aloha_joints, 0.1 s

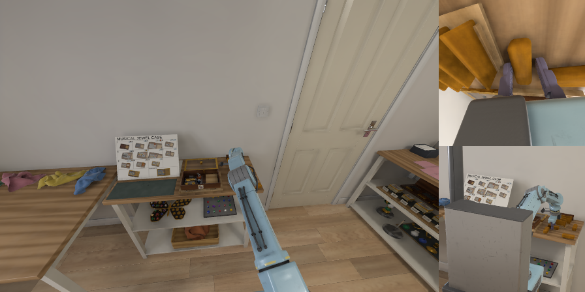R joints -8 75 -28 42 14 67 61, 804 -4 824, 18 0 -98, -98 3 -18, 36. Torso joints 525. Base. Camera 29 176 1535, 85 -8 -52, -10 -100 0
[-0.147, 1.315, -0.493, 0.733, 0.239, 1.171, 1.063, 0.50, 0.525, 0.000, 0.000, 0.000]

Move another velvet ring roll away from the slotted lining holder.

[-0.148, 1.313, -0.493, 0.737, 0.240, 1.168, 1.062, 0.50, 0.525, 0.000, 0.000, 0.000]
